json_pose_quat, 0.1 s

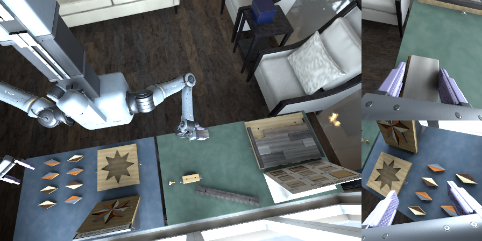R 294 -435 342, 35 45 -82, 56 -80 -20, 94. L 137 573 43, 2 78 -62, 100 -2 0, 62. Base. Camera 581 381 1331, -41 4 -91, 17 99 -4
{"right": {"position": [0.294, -0.435, 0.342], "rotation": [0.179, -0.918, -0.259, -0.242], "gripper": 0.094}, "left": {"position": [0.137, 0.573, 0.043], "rotation": [0.304, -0.643, -0.630, -0.310], "gripper": 0.062}, "base": [0.000, 0.000, 0.000]}

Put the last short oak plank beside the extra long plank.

{"right": {"position": [0.293, -0.436, 0.342]}, "left": {"position": [0.146, 0.594, 0.077], "rotation": [0.309, -0.644, -0.635, -0.295], "gripper": 0.052}}
